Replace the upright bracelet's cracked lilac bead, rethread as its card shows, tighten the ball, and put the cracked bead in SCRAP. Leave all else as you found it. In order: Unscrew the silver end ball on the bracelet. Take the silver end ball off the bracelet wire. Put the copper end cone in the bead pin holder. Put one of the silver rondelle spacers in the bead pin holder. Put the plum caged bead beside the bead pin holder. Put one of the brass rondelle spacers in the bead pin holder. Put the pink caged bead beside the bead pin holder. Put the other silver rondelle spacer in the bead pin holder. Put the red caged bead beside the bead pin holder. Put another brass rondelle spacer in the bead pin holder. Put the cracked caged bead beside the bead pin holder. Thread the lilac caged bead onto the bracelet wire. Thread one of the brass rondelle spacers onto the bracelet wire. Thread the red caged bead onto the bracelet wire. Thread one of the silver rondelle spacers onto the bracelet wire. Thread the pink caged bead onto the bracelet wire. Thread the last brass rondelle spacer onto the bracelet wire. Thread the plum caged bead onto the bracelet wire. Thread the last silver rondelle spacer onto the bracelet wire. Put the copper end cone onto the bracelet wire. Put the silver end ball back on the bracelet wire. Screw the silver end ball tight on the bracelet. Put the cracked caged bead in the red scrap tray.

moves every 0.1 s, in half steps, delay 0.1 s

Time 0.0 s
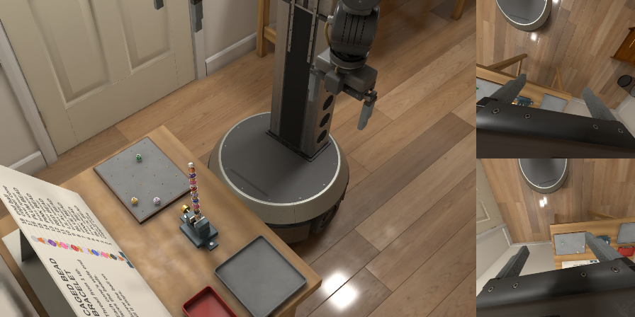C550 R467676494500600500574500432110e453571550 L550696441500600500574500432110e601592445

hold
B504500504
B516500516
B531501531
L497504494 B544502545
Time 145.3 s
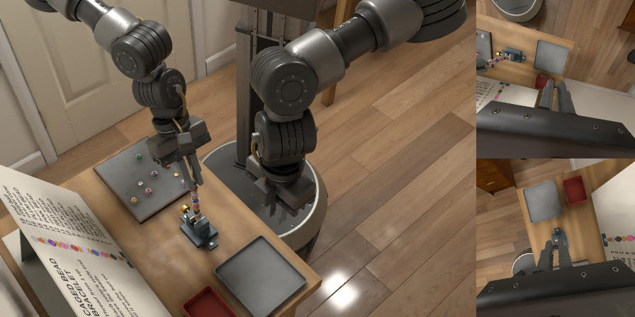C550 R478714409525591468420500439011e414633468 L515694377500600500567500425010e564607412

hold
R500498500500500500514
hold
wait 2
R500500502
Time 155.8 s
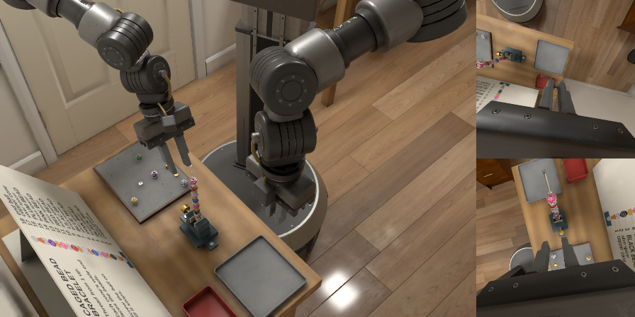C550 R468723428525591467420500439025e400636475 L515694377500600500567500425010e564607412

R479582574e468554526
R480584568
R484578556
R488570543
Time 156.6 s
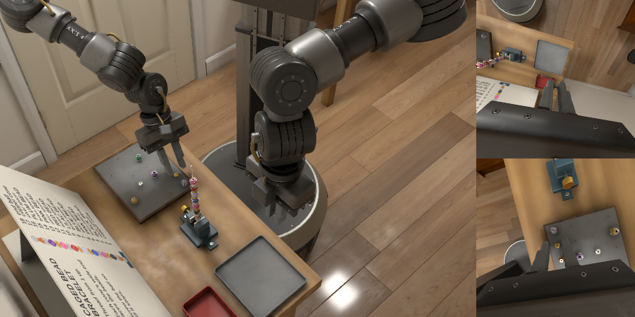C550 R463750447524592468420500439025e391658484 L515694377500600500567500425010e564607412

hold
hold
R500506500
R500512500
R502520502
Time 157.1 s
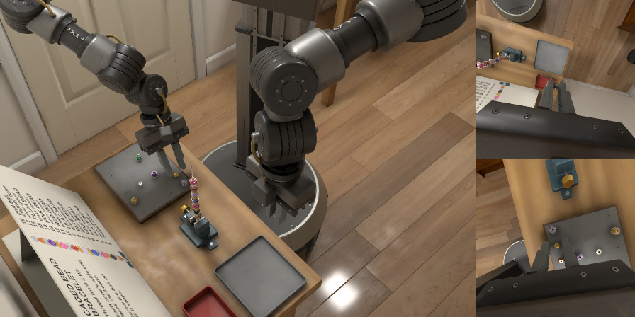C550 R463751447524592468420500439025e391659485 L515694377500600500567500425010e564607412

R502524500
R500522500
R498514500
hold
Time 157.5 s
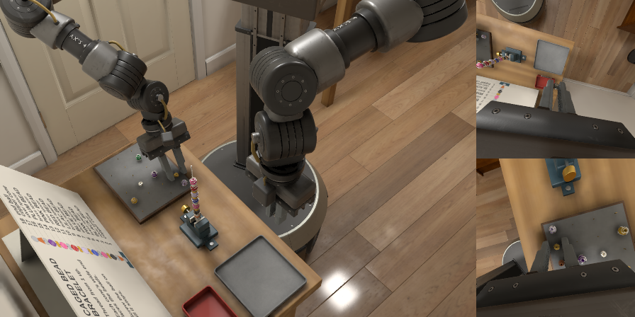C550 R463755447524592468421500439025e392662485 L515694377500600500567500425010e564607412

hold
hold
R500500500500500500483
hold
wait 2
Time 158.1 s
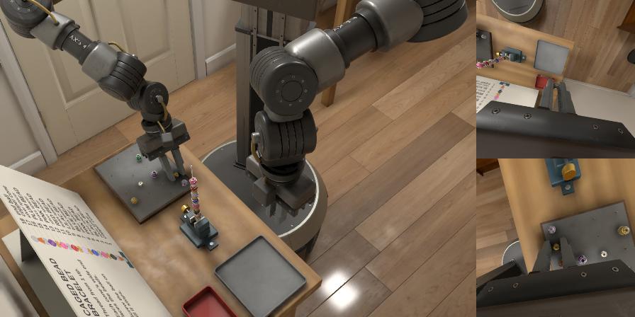C550 R463756447525592468420500439012e392663486 L515694377500600500567500425010e564607412

hold
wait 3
R500490500
R502478500
R502454498
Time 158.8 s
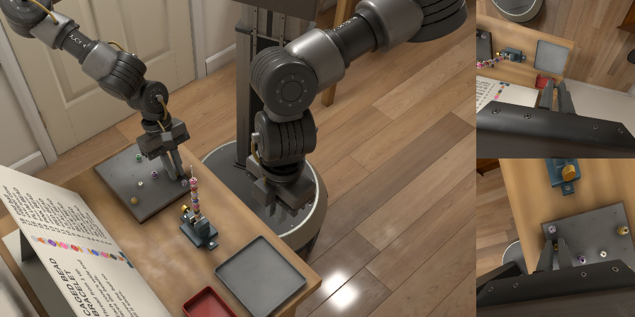C550 R463755447524592468420500439011e392663486 L515694377500600500567500425010e564607412

R505434493
R506418483
R512416475e514426474
R515410466
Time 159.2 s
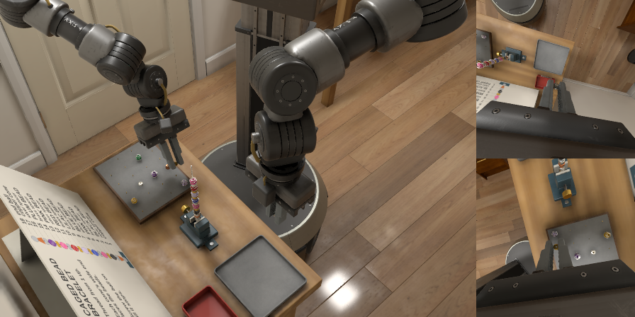C550 R464741445525591468420500439011e391654483 L515694377500600500567500425010e564607412

R516408458
R519406454
R519404452
R519402452
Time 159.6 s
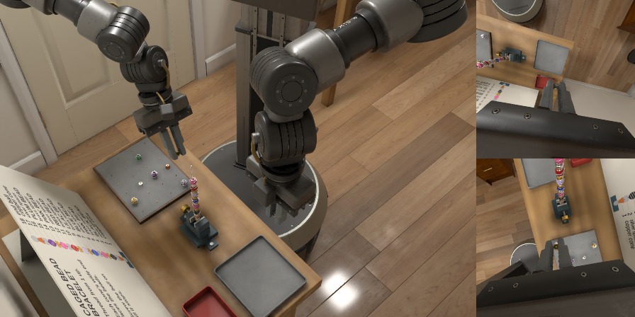C550 R467722436525592468421500439011e395638478 L515694377500600500567500425010e564607412

R519402452
R522408447
R524418443
R524436441
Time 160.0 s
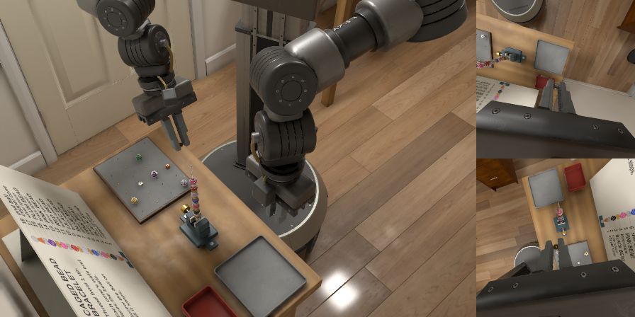C550 R471703425525592468420500439011e401624475 L515694377500600500567500425010e564607412

R525454439498500500500
R522478443e545482482
R519496450
R513508463
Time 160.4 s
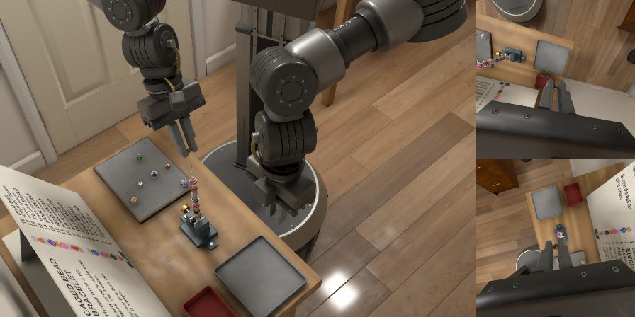C550 R476695413525592468421500439011e410617472 L515694377500600500567500425010e564607412

R509514479
R503514490
R500508498
hold
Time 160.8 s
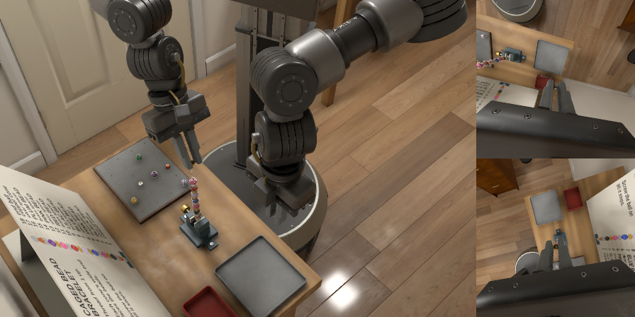C550 R478697409525591468421500439011e415619470 L515694377500600500567500425010e564607412

hold
hold
R500502500
R500504500
R500506500
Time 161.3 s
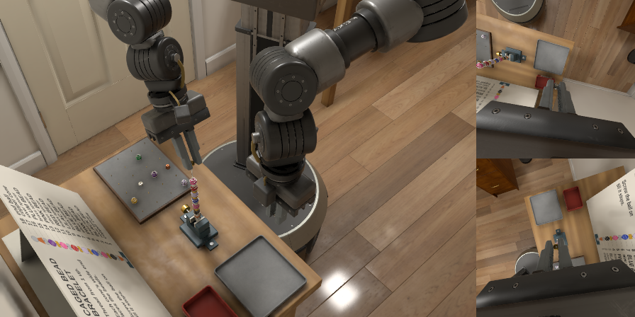C550 R478698409525591468420500439011e415619470 L515694377500600500567500425010e564607412

R500508502
R500508502
R498506500
R500504500
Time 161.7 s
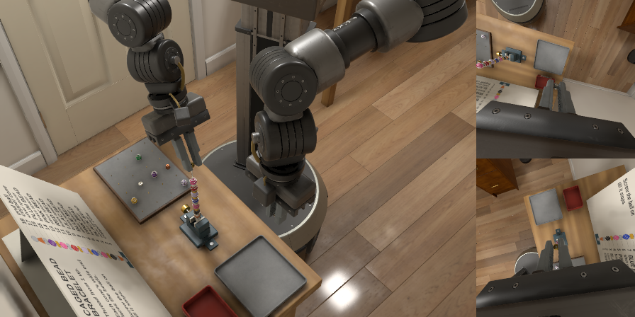C550 R478699409525591467420500439011e415620470 L515694377500600500567500425010e564607412

hold
hold
hold
R500506500
R500518500
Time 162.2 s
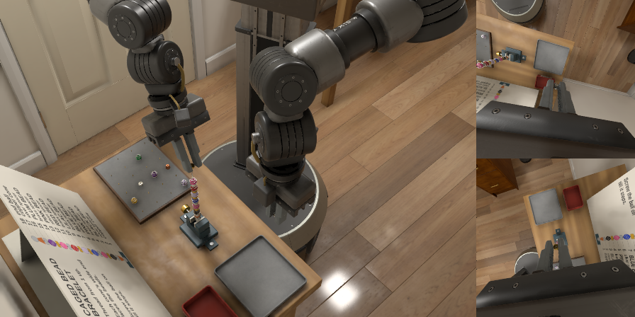C550 R478700409525591468420500439011e415621469 L515694377500600500567500425010e564607412

R500534500
R500542500
R500538502
R500526500
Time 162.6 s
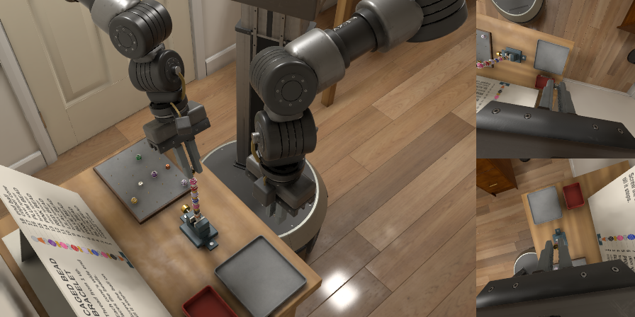C550 R478705409524591468420500439011e415625469 L515694377500600500567500425010e564607412

R500512502
hold
hold
R500500500
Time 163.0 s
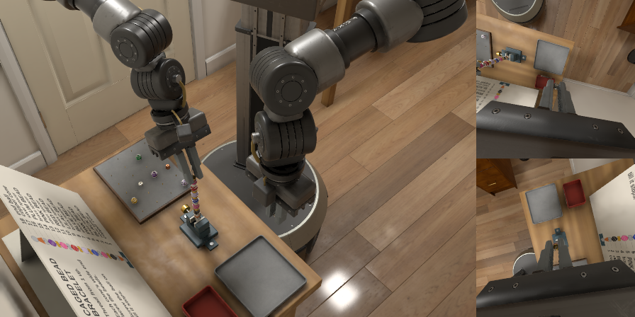C550 R478709409525591468420500439011e415627469 L515694377500600500567500425010e564607412

hold
R500500500500500500514
hold
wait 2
R497498504
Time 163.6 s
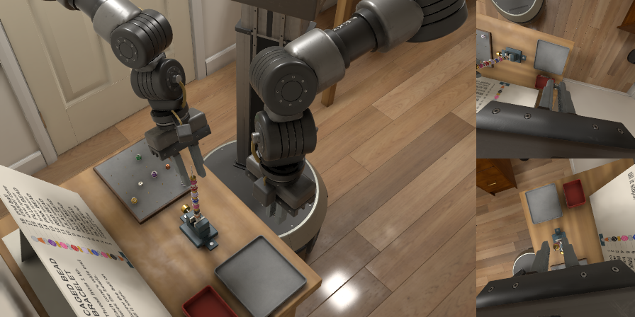C550 R478709409525591468420500439025e415627468 L515694377500600500567500425010e564607412

R493498509
R485502520
R475508535
R463520549
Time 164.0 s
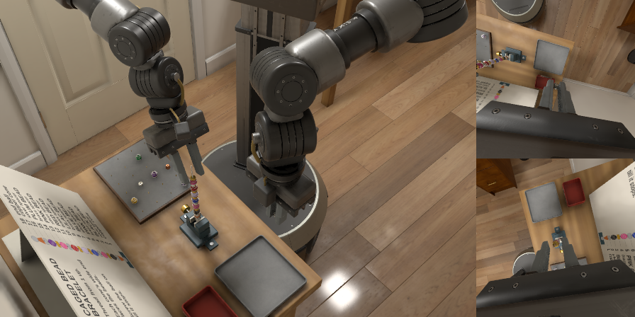C550 R476709411525591467420500439025e413627469 L516694377500600500567501425010e564607412

R453534562
R448550567
R450566570
R450576570
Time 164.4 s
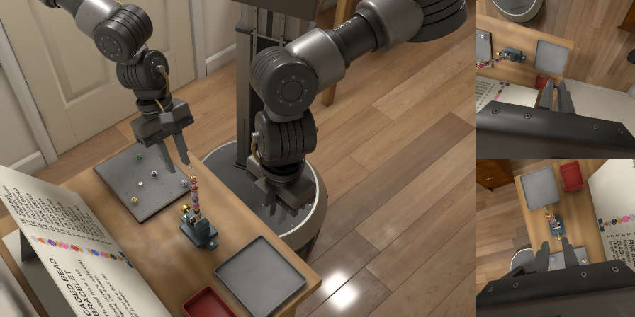C550 R468715422525591467420500439025e401631475 L515694377500600500567501425010e564607412

R450582568
R453580564e450552541
R455582562
R460580557
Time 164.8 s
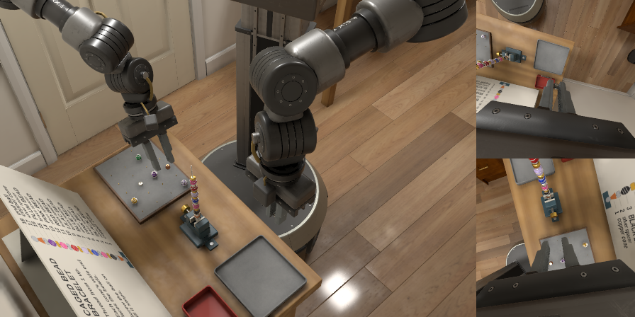C550 R459730435525591467420500439025e389643483 L515694377500600500567501425010e564607412

R467574546
R477562533
R487546518
R493530507
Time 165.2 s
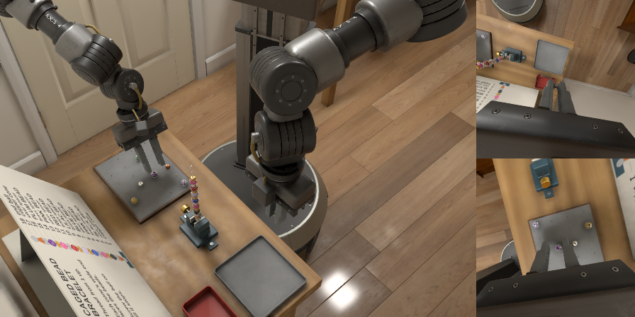C550 R450747446525591468421500439025e383654491 L515694377500600500567500425010e564607412

hold
hold
hold
hold
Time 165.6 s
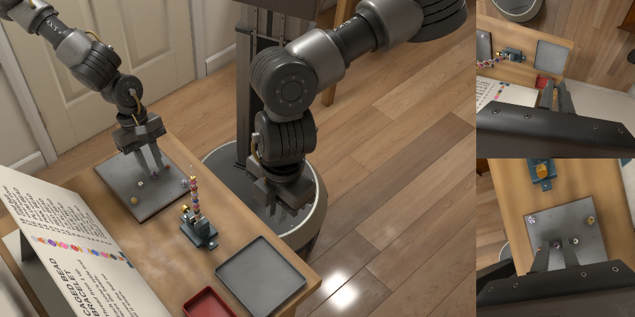C550 R449751447525591468420500439025e382657492 L515694377500600500567500425010e564607412

R502504500
R502512500
R500520500
R500524500
R500520502
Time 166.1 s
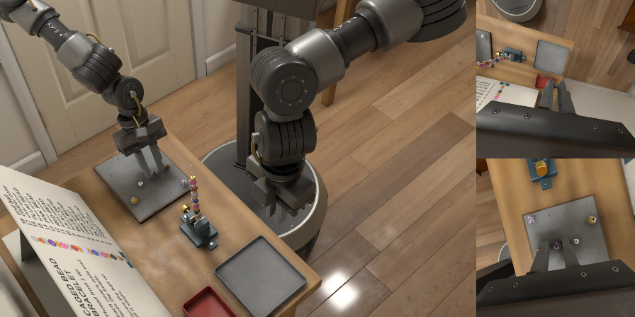C550 R450753447525591468421500439025e383658493 L515694377500600500567500425010e564607412

R500512502
hold
hold
R500500500500500500484
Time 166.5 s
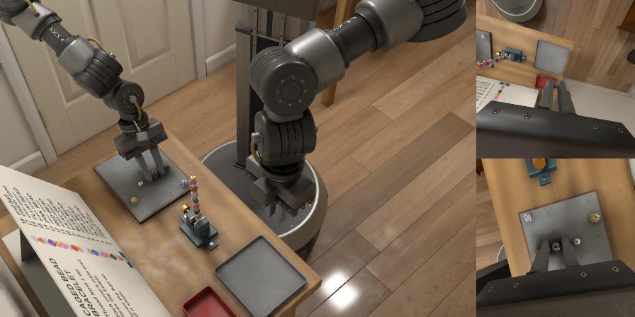C550 R449756447525591468421500439025e383661493 L515694377500600500567500425010e564607412

hold
hold
hold
hold
hold
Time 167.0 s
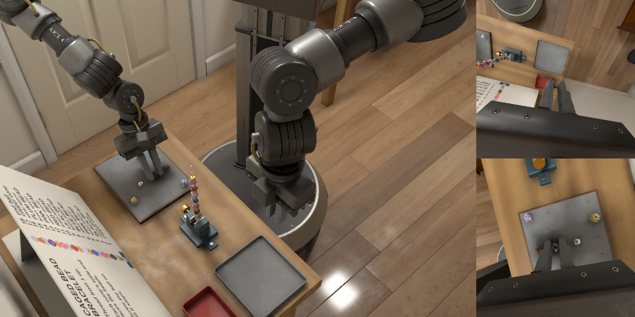C550 R449756447525591468421500439015e383661493 L515694377500600500567500425010e564607412

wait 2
R500490500
R502478500
R505454495
R507432491e498444484
R513420482
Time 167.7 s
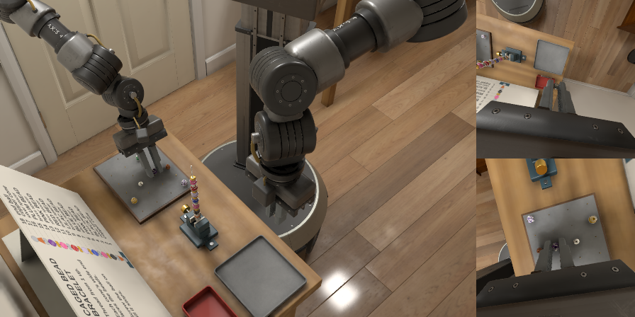C550 R450751446525591467421500439015e382658492 L515694377500600500567500425010e564607412

R520418475
R527414463
R532410456
R537410453
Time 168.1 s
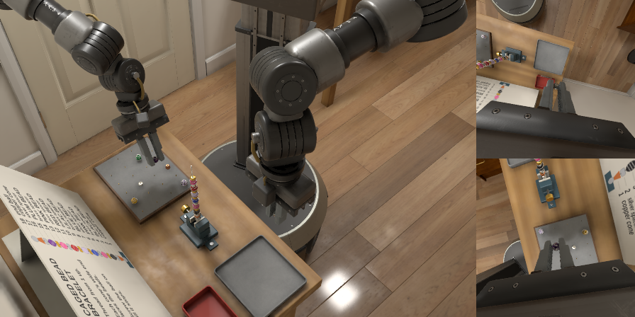C550 R454734441525591467421500439015e385644487 L515694377500600500567500425010e564607412

R537410453
R537408451e540426471
R537406451
R540410449
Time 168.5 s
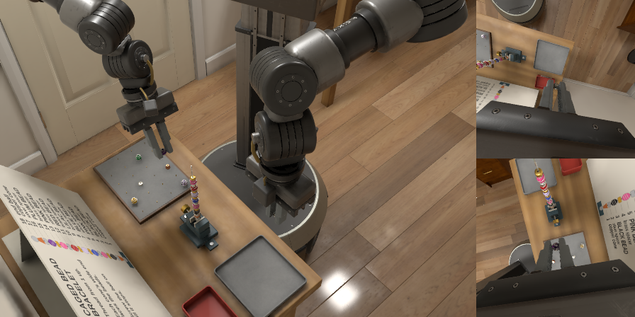C550 R461715431525591468420500439015e393630480 L515694377500600500567500425010e564607412

R540416445
R542432443
R545448442
R542472447
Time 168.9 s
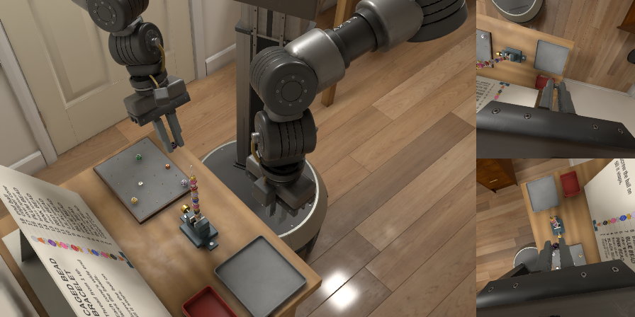C550 R469698420525591468421500439015e403618475 L515694377500600500567500425010e564607412

R535492454
R525508465
R515514478
R506512489
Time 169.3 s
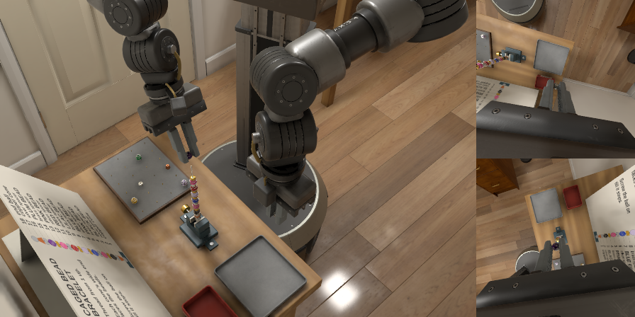C550 R477695411525592468421500439015e413617471 L516694377500600500567500425010e564607412

R503508496
hold
hold
hold
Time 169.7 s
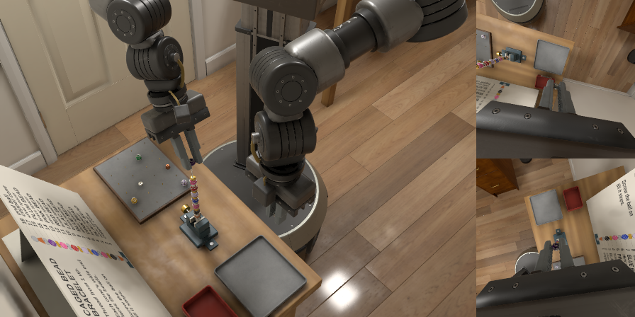C550 R478697409525591468421500439015e415619470 L515694377500600500567500425010e564607412

R498502502
R498504502
R500506500
R500506500
R500506500
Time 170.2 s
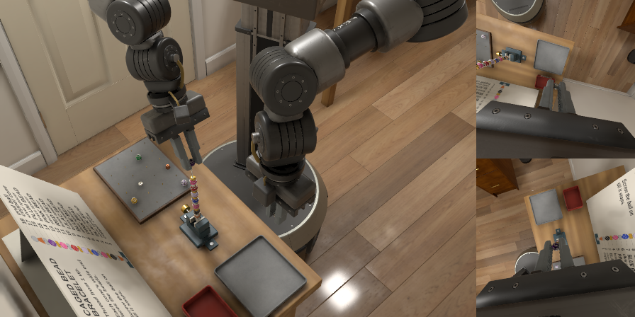C550 R478698409525591468421500439015e415619470 L515694377500600500567500425010e564607412

R500506500
hold
hold
hold
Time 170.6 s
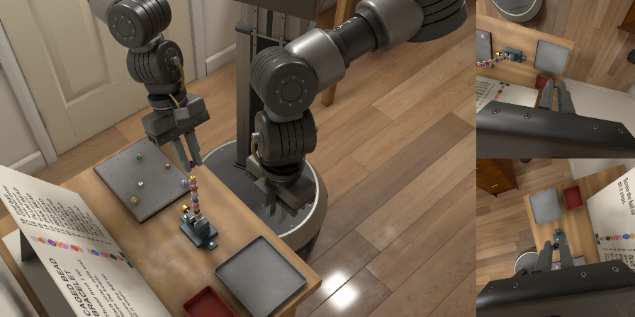C550 R478699409525591468421500439015e415620469 L515694377500600500567500425010e564607412

R500506502
R500514502
R500528500
R500536500
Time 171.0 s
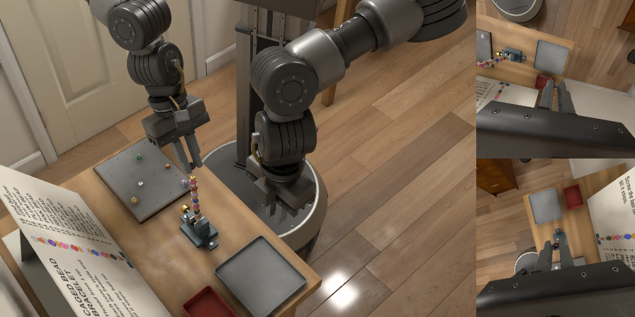C550 R478701409525591468421500439015e414621469 L515694377500600500567500425010e564607412

R500532500
R500522500
hold
hold
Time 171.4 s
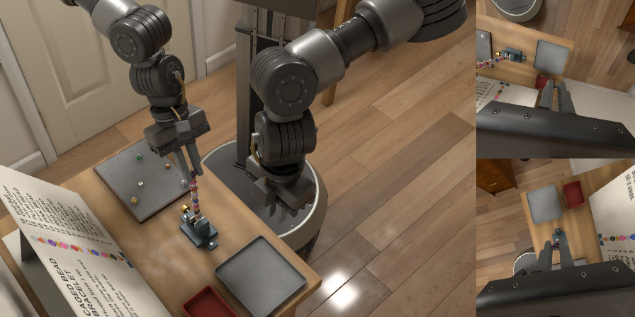C550 R478707409525591468421500439015e415625469 L515694377500600500567500425010e564607412

R500500502
hold
hold
R500500500500500500510
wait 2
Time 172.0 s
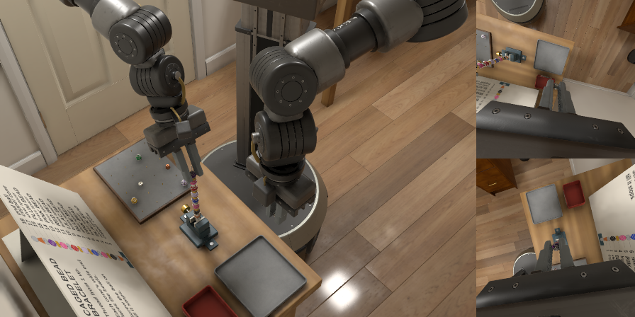C550 R478707409525591468421500439015e415626469 L515694377500600500567500425010e564607412

hold
R499500504
R495500507
R486500516
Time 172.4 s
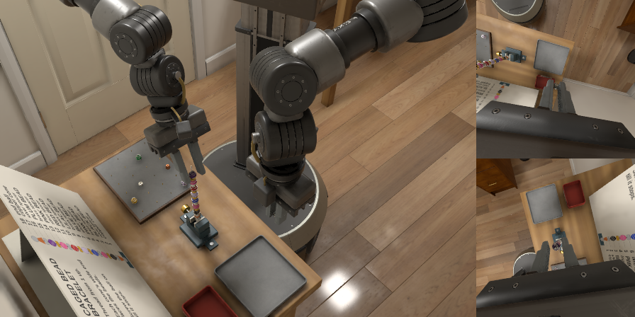C550 R478707409525591468421500439025e415626469 L515694377500600500567500425010e564607412

R476504529
R464514541
R453528550e448510525
R444544555
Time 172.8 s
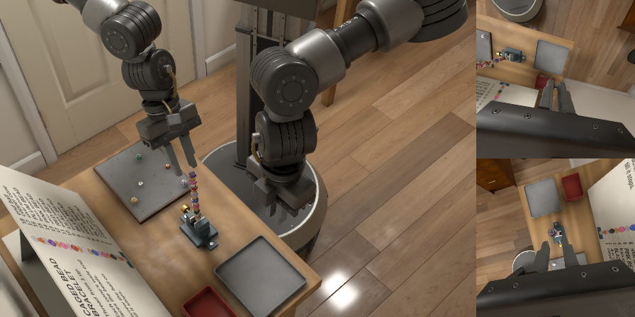C550 R472709416525591467420500439025e408626471 L516694377500600500567501425010e564607412

R442556552
R440568550
R439576548
R439576546
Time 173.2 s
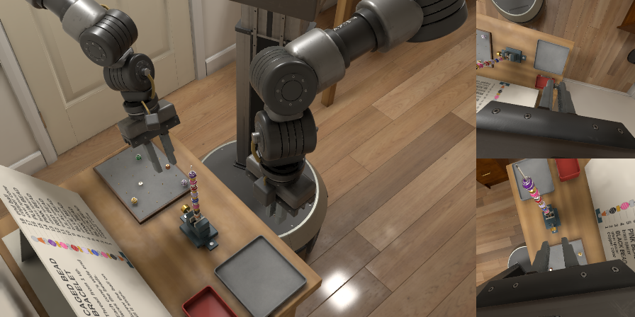C550 R460722427525591467420500439025e396633478 L515694377500600500567500425010e564607412

R439578546
R443576545
R448576541e464546539
R459572533
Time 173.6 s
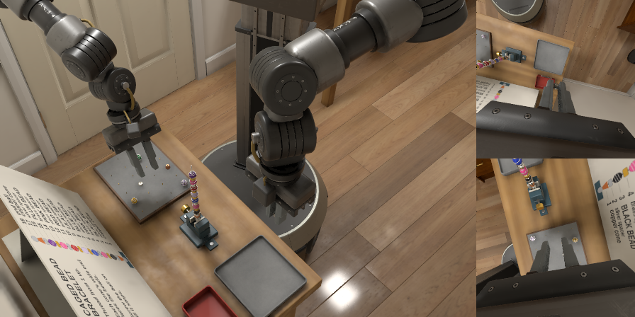C550 R448738436525591468421500439025e385644487 L515694377500600500567500425010e564607412

R471562522
R482548516
R491530507
R495516503
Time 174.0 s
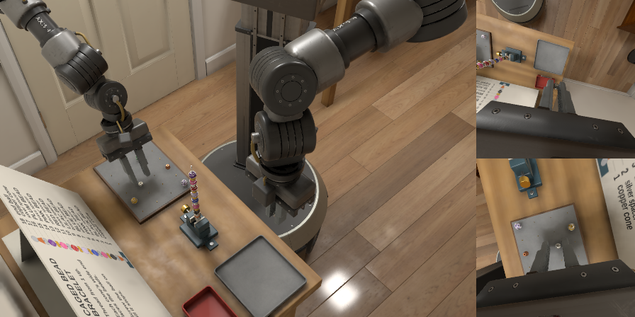C550 R442749440525591468421500439025e381652493 L515694377500600500567500425010e564607412

hold
R500500500
hold
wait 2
R500504500
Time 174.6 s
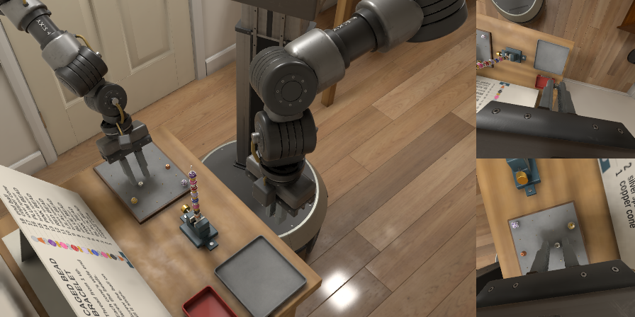C550 R442751440525591468421500439025e381654493 L515694377500600500567500425010e564607412

R500512500
R500522500
R500526500
R500520502
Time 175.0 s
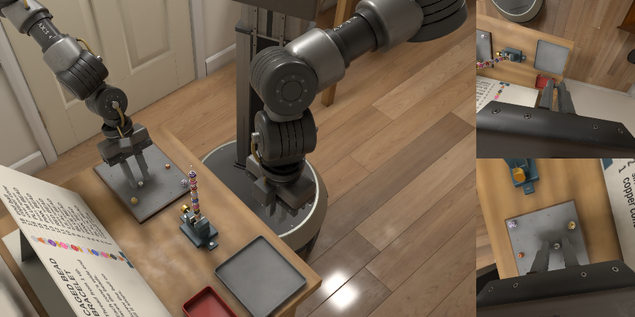C550 R442753440525591468420500439025e381656493 L515694377500600500567500425010e564607412

R500512500
hold
R502502500
hold
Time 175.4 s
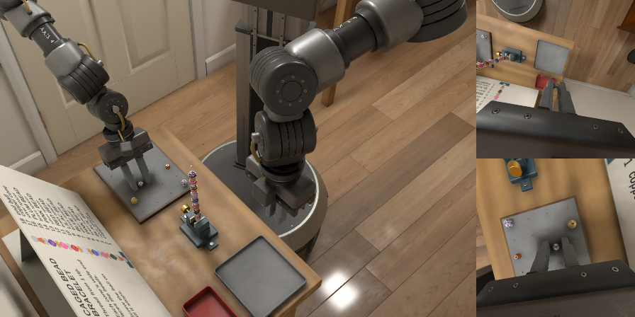C550 R442756440525591468421500439025e382658493 L515694377500600500567500425010e564607412

R500500500500500500483
hold
hold
hold
hold
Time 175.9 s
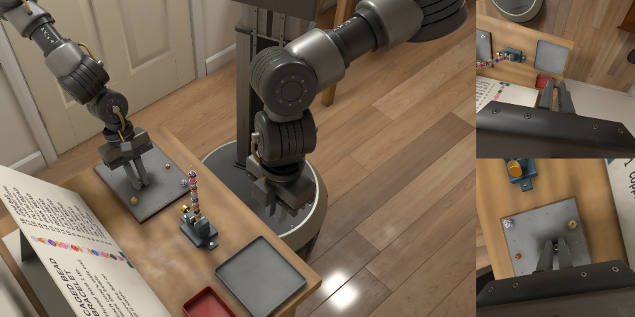C550 R442756440525591468421500439011e382658493 L515694377500600500567500425010e564607412

hold
R500500502500500500497
R500500502500500500497
R500500500500500500504
R500500500
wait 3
R500490500
R502476500
R505452497
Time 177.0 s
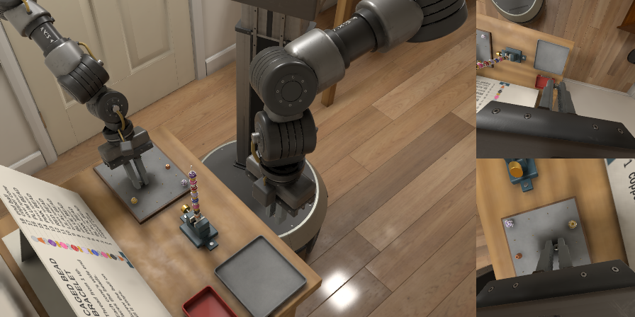C550 R442755440525591468421500439011e382658493 L515694377500600500567500425010e564607412

R509430493
R518418484
R527414478
R537414469502500500500e525434465
